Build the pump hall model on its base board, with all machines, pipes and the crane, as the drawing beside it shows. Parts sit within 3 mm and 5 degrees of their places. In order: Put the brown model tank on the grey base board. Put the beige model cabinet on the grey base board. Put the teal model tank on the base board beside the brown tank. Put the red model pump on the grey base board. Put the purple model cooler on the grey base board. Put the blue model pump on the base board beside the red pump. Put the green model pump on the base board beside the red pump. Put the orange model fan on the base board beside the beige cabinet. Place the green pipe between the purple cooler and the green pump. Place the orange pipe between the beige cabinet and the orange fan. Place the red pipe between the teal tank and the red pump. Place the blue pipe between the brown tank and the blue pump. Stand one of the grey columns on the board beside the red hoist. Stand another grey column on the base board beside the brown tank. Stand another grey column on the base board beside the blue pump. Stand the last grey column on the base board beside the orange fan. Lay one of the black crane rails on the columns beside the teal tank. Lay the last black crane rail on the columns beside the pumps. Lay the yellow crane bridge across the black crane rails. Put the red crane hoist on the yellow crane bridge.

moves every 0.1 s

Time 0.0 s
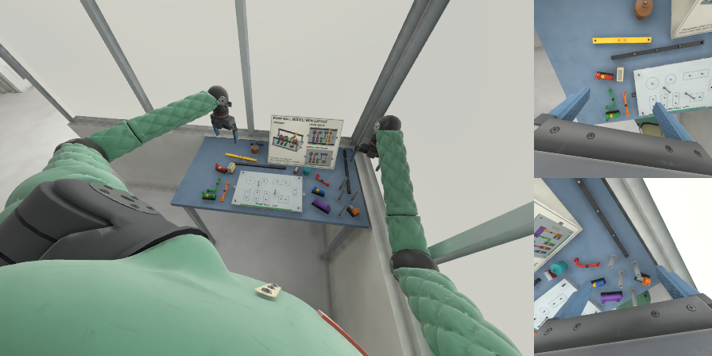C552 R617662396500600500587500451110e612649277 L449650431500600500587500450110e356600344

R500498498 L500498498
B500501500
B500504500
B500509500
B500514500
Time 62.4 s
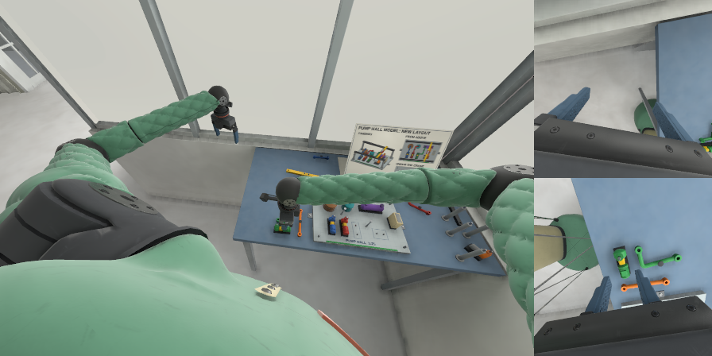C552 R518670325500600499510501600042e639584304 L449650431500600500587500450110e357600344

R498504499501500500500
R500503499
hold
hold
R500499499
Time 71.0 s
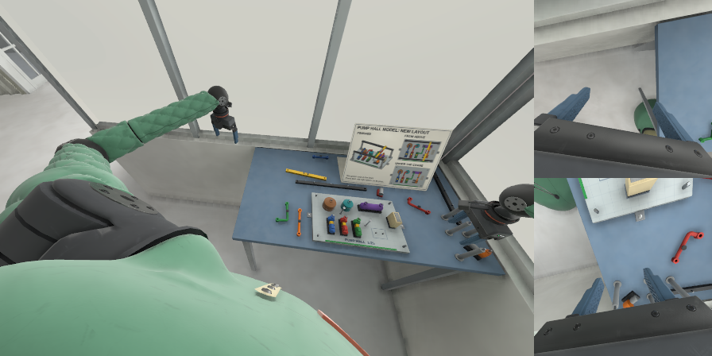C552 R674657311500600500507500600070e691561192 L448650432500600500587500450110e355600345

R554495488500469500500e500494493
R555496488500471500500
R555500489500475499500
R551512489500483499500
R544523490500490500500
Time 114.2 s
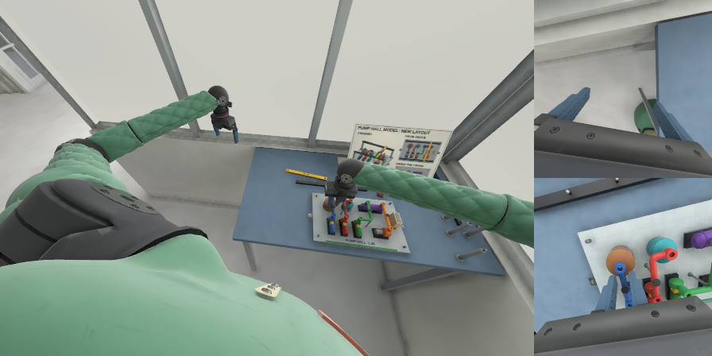C552 R572670348501600500599499489021e667588270 L449650431500600500587500450110e356600345

R524470498500499501500
R544470496
R559478495500499500500e523479467
R567488494500498500503e522482463
R568495494500498500500e519487463
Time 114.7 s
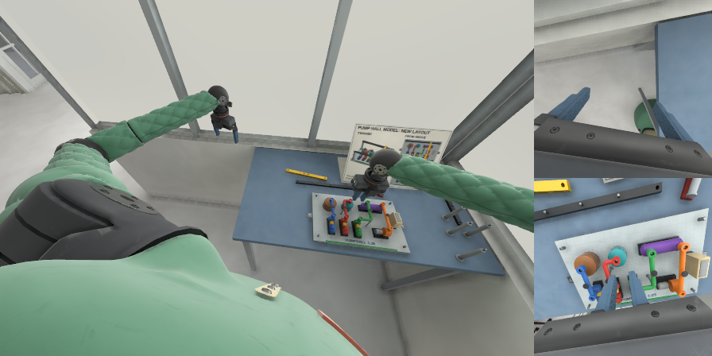C552 R598660347500600500600500491022e678578255 L448650432500600500587500450110e356600345

R569496495500498500505e516490464
R566497495500498500500e513491468
R569497495500498500503e511491470
R569497495500498500500e509492473
R570497495e507494476
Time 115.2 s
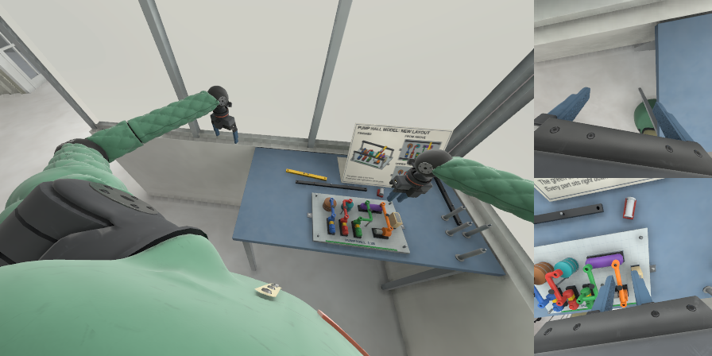C552 R633659345499600500600501495029e686572235 L448650432500600500587500450110e355600345

R568497495500498499500e506495478
R569497494501498499500e505495480
R567497495501498500500e503497486
R567497495500498500500e502498490
R568497494500498500500e501499494
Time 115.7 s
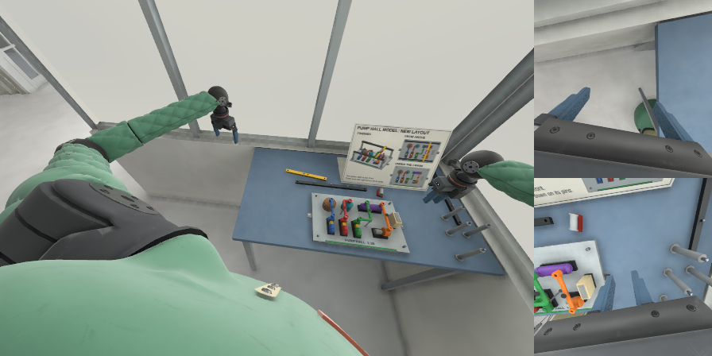C552 R669658344499600500600501499029e688569223 L448651432500600500587500450110e355600345

R567497495e501499496
R567497495500499499500
R562498495500499499500
R550497496
R533500496
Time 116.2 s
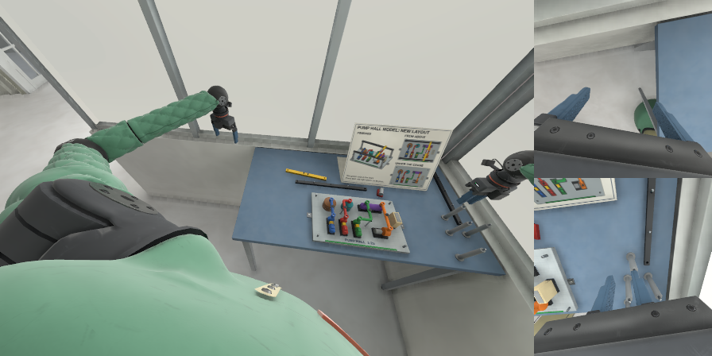C552 R699657342499600500600501500029e689568219 L448650432500600500587500450110e355600345

R520502497
R509503498e498503510
R503504499e498502510
R500503500e498503510
Re498505509
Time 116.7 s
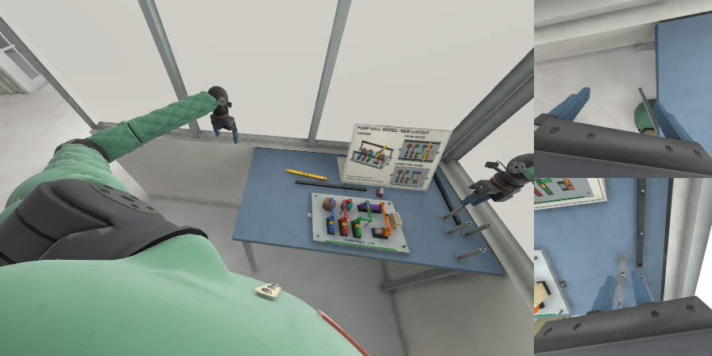C552 R703659342500600500600500500029e689569220 L448651432500600500587500450110e355600345

hold
hold
hold
R500510497
R500521496
R500530496e496515511
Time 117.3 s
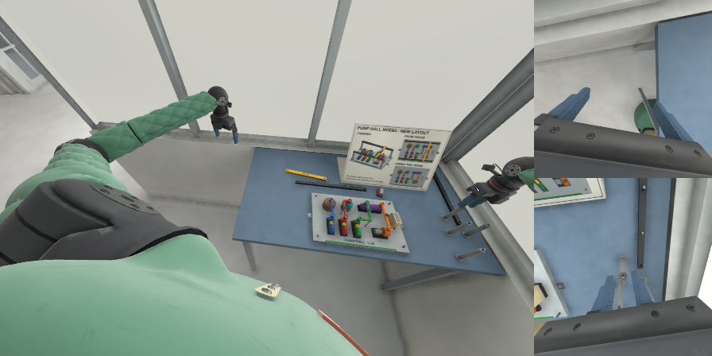C552 R703664342500600500600500500029e689571220 L448651432500600500587500450110e355600345

R500531498e496512515
R500525498e496512513
R500514499e497509512
R500506498e497508508
R499502499501499500478e498505510
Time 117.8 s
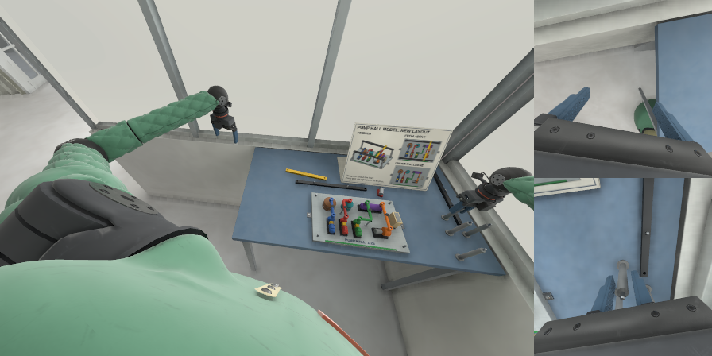C552 R703675341500600500600500500029e688575222 L448650432500600500587500450110e355600345

R500501498e498504508
R500500499500500500500
hold
R500498499
R500494499
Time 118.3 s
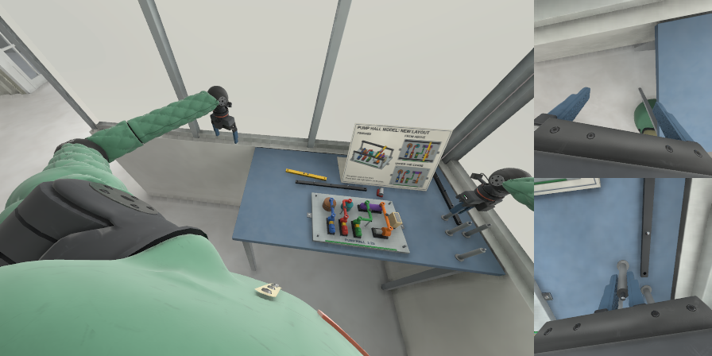C552 R703675341500600500600500500015e688575223 L448650432500600500587500450110e355600345

R497488499
R485482503
R470479507500502500500
R455479511500503500500
R445483514500504500500e497498519
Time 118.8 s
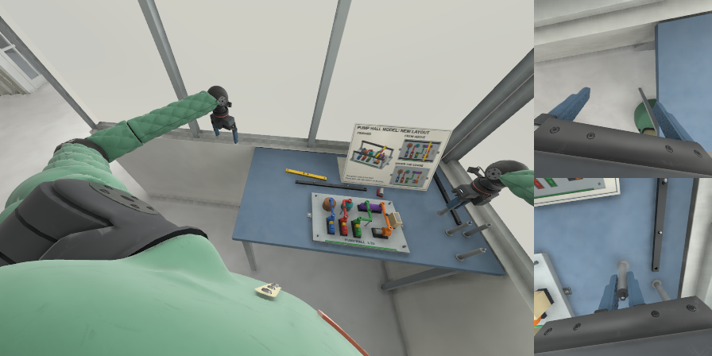C552 R692667344500600500600500498015e688573223 L448650432500600500587500450110e355600345

R441488515500504500500e496499523
R440489516500504500500e495501526
R441490515500504501500e494503528
R441490515500504501500e493503530
R444493513500504501500e492505530
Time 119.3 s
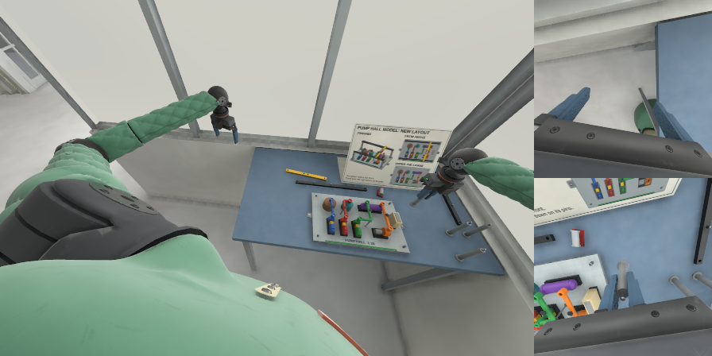C552 R661662352500600500600500491015e686572232 L448650432500600500587500450110e355600345

R450496512500503500500e492505528
R464501508
R477506505
R491509501
R497508499
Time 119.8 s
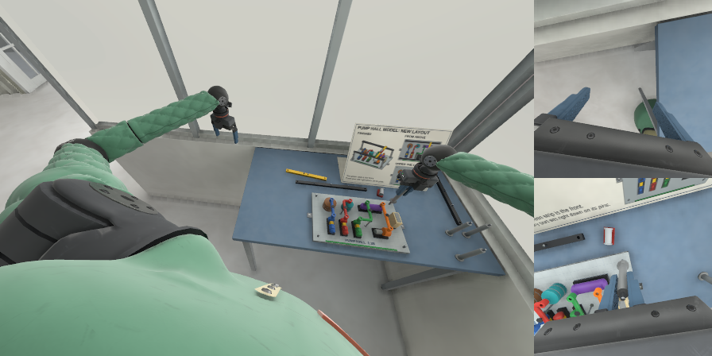C552 R645664356500600500599500488015e684574240 L448650432500600500587500450110e355600345

R500505498
R500503498
hold
hold
hold
